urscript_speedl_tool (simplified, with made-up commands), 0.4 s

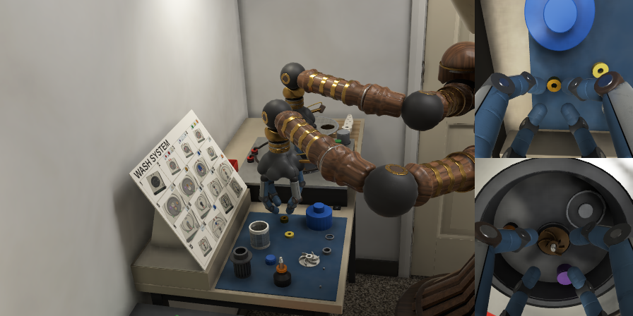R 132 737 1539, 0 100 0, -28 0 -96, 65, tips 0 -42 179, 42 0 179, 0 43 179, -42 0 179. L 62 759 1264, 0 100 0, 53 0 -85, 36, tips 0 27 179, 28 0 179, 0 -28 178, -28 0 179. Camera 1679, -4 43 90, 100 10 0

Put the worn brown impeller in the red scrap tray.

right: speedl(in_tool([0.000, 0.001, 0.037, 0.00, 0.00, 0.00]), a=5)
right: rq_move(170)
right: set_thumb([0.000, 0.000, 0.000])
right: set_index([0.000, 0.000, 0.000])
right: set_middle([0.000, 0.000, 0.000])
right: set_ring([0.000, 0.000, 0.000])
left: speedl(in_tool([0.000, 0.000, 0.000, 0.00, 0.00, 0.00]), a=5)
left: rq_move(209)
left: set_thumb([0.000, 0.000, 0.000])
left: set_index([0.000, 0.000, 0.000])
left: set_middle([0.000, 0.000, 0.000])
left: set_ring([0.000, 0.000, 0.000])
